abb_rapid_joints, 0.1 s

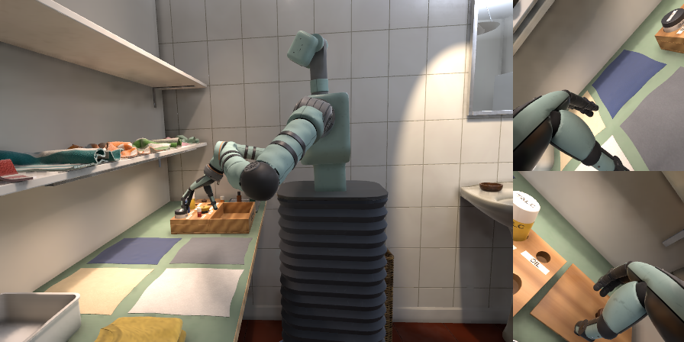R joints 31 46 -13 83 64 -78 35, 565 -376 157, 0 0 -100, 100 2 0, 47, tips 13 9 105, 18 69 105, 3 70 105. L joints 25 57 -36 133 61 -106 99, 398 231 183, 0 0 -100, -100 -10 0, 81, tips 13 10 103, 18 -89 104, 3 -90 105. Torso joints 342. Base. Camera 14 1196 438, 19 -97 -14, -98 -19 -4
T_ROB_R: MoveAbsJ [30.6,45.7,-13.4,83.0,64.0,-77.9,35.1], vmax, fine, tool0;
T_ROB_R: g_MoveTo 47.4;
T_ROB_R: Set_thumb [12.6,9.1,104.6];
T_ROB_R: Set_index [17.5,68.5,105.2];
T_ROB_R: Set_middle [3.4,69.7,105.3];
T_ROB_L: MoveAbsJ [25.2,57.3,-35.6,132.9,61.2,-105.9,99.3], vmax, fine, tool0;
T_ROB_L: g_MoveTo 80.6;
T_ROB_L: Set_thumb [12.8,10.3,103.3];
T_ROB_L: Set_index [17.8,-89.0,104.3];
T_ROB_L: Set_middle [3.4,-89.5,105.2];
Set_torso [342.4];
Set_base [0.0,0.0,0.0];

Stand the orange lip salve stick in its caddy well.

T_ROB_R: MoveAbsJ [27.7,48.3,-11.2,81.0,66.4,-74.3,29.6], vmax, fine, tool0;
T_ROB_R: g_MoveTo 42.4;
T_ROB_R: Set_thumb [12.6,11.1,104.6];
T_ROB_R: Set_index [17.5,67.5,105.2];
T_ROB_R: Set_middle [3.3,67.9,105.3];
T_ROB_L: MoveAbsJ [25.2,57.3,-35.6,132.9,61.2,-106.0,99.3], vmax, fine, tool0;
